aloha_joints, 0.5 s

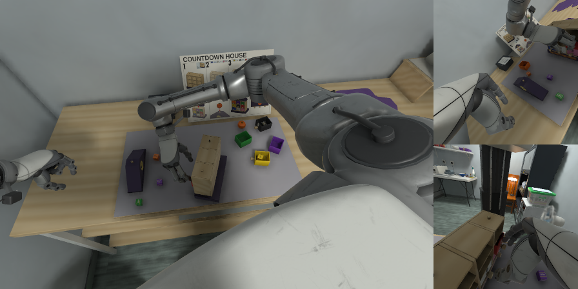R joints 59 38 -76 92 111 -89 -69, 456 -144 116, -29 -33 -90, -76 65 0, 60, tips 12 13 134, 26 89 136, 7 88 135, -11 43 71. L joints 69 69 -98 122 41 -28 46, 573 190 212, 0 0 -100, -67 74 0, 17, tips 15 -27 134, 16 -74 135, 7 -47 80, -11 -44 71. Torso joints 871. Base. Head -33 55. Camera 117 -39 758, 47 -31 -82, -55 -84 0
[1.209, 1.211, -1.717, 2.124, 0.718, -0.495, 0.803, 0.16, 0.015, -0.027, 0.134, 0.016, -0.074, 0.135, 0.007, -0.047, 0.080, -0.011, -0.044, 0.071, 1.029, 0.657, -1.329, 1.610, 1.929, -1.551, -1.205, 0.58, 0.012, 0.013, 0.134, 0.026, 0.089, 0.136, 0.007, 0.088, 0.135, -0.011, 0.043, 0.071, 0.871, 0.000, 0.000, 0.000, -0.582, 0.962]

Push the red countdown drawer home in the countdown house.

[1.209, 1.211, -1.717, 2.124, 0.717, -0.496, 0.803, 0.16, 0.015, -0.027, 0.134, 0.016, -0.074, 0.135, 0.007, -0.046, 0.079, -0.011, -0.044, 0.071, 1.019, 0.677, -1.330, 1.638, 1.928, -1.547, -1.201, 0.58, 0.013, 0.013, 0.134, 0.026, 0.088, 0.136, 0.007, 0.088, 0.135, -0.011, 0.043, 0.071, 0.871, 0.000, 0.000, 0.000, -0.581, 0.962]
